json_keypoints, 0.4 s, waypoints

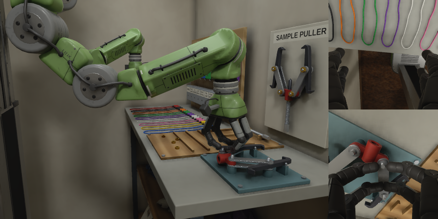R 496 -291 39, 9 4 -99, -40 92 0, 10, tips 18 -13 131, 18 13 131, -18 6 129, -18 -6 130. L 393 355 119, 0 0 -100, 0 -100 0, 126, tips 18 74 147, 18 -74 147, -18 -74 147, -18 74 147. Base. Camera 153 -828 259, 30 94 -18, 95 -31 -1
{"right": {"points": [485.3, -296.4, 158.6, 502.3, -304.9, 39.2, 490.2, -277.5, 39.3], "thumb": [18.5, -13.1, 131.0], "index": [18.4, 12.8, 130.8], "middle": [-18.4, 6.2, 129.4], "ring": [-18.4, -6.0, 129.7]}, "left": {"points": [393.4, 354.9, 238.9, 393.2, 281.9, 118.9, 393.2, 428.0, 119.0], "thumb": [18.4, 74.0, 146.6], "index": [18.4, -74.1, 146.5], "middle": [-18.4, -74.1, 146.5], "ring": [-18.4, 74.1, 146.5]}, "base": [0.0, 0.0, 0.000]}

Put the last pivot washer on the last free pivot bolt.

{"right": {"points": [484.9, -296.0, 158.2, 503.2, -307.9, 38.8, 488.9, -275.3, 38.7], "thumb": [18.5, -16.4, 130.9], "index": [18.4, 15.9, 130.8], "middle": [-18.4, 8.9, 129.5], "ring": [-18.4, -8.8, 129.8]}, "left": {"points": [393.5, 355.3, 238.6, 393.4, 282.4, 118.6, 393.4, 428.5, 118.7]}, "base": [0.0, 0.1, 0.000]}
